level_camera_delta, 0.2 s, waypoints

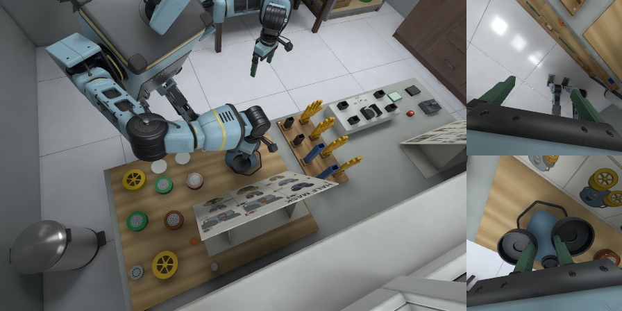R 115 735 372, 0 100 0, -41 0 -91, 37. L 175 647 746, -1 100 0, -64 -1 -77, 110. Base. Camera 839, 7 90 43, 100 -8 0

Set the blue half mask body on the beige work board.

R473502488500549501490 L500500500 B500500500
